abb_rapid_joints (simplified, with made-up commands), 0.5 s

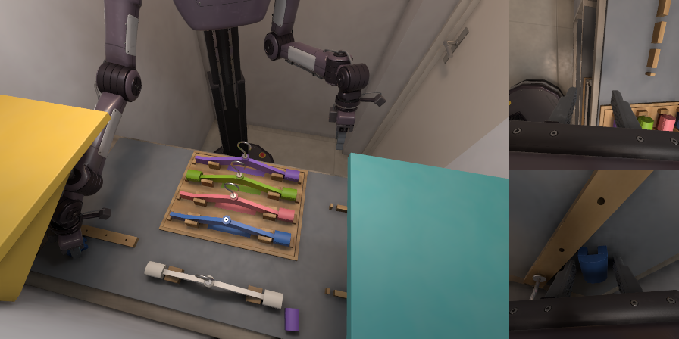R joints 27 21 16 43 16 -59 37, 533 -596 890, 11 -39 -91, 97 26 0, 52. L joints -7 -8 17 114 -19 -90 63, 452 278 1003, 27 0 -96, 85 -47 24, 48. Torso joints 926. Base. Camera 852 -120 1595, -52 14 -84, 26 96 -1
T_ROB_R: MoveAbsJ [26.9,21.0,16.1,43.2,15.7,-59.1,37.5], v10, fine, tool0;
T_ROB_R: g_MoveTo 51.6;
T_ROB_L: MoveAbsJ [-6.7,-7.5,16.8,114.0,-19.1,-90.2,62.7], v10, fine, tool0;
T_ROB_L: g_MoveTo 47.9;
Set_torso [925.9];
Set_base [0.0,0.0,0.0];

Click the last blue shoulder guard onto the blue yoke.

T_ROB_R: MoveAbsJ [26.7,21.0,15.8,43.5,16.0,-59.2,37.5], v10, fine, tool0;
T_ROB_R: g_MoveTo 25.3;
T_ROB_L: MoveAbsJ [-6.7,-7.5,16.7,113.9,-19.1,-90.2,62.7], v10, fine, tool0;
Set_base [0.0,0.1,0.0];
